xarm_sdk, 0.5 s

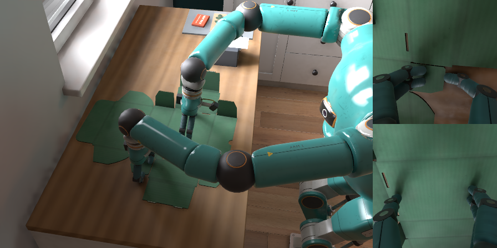R 557 -8 16, 5 1 -100, 6 100 1, 126, tips 0 -76 145, 12 72 146, -12 73 147. L 663 170 3, -1 -15 -99, 5 99 -15, 31, tips 0 25 129, 12 -23 131, -12 -24 130. Base. Camera 403 896 951, 13 -70 -71, -99 -17 -1
right.set_servo_cartesian([556.9, -8.0, 16.4, 179.4, 2.8, 176.5])
right.set_gripper_position(850)
right.move_thumb(0.0, -76.2, 144.8)
right.move_index(11.5, 72.5, 146.3)
right.move_middle(-11.5, 73.0, 146.5)
left.set_servo_cartesian([663.4, 169.7, 2.7, -171.1, -0.2, 176.9])
left.set_gripper_position(208)
left.move_thumb(0.0, 24.7, 129.2)
left.move_index(11.5, -23.0, 130.6)
left.move_middle(-11.5, -23.5, 130.4)
base.move(0.0, 0.0, 0.0)

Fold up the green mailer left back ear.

right.set_servo_cartesian([556.6, -8.5, 0.4, 181.3, 2.7, 176.5])
right.set_gripper_position(788)
right.move_thumb(0.0, -71.3, 146.6)
right.move_index(11.5, 71.9, 147.0)
right.move_middle(-11.5, 73.0, 147.5)
left.set_servo_cartesian([663.6, 164.5, -0.7, -170.8, -0.5, 176.8])
left.set_gripper_position(194)
left.move_thumb(0.0, 23.4, 130.4)
left.move_index(11.5, -23.1, 130.8)
left.move_middle(-11.5, -22.9, 130.5)
base.move(-0.1, -0.1, 0.0)
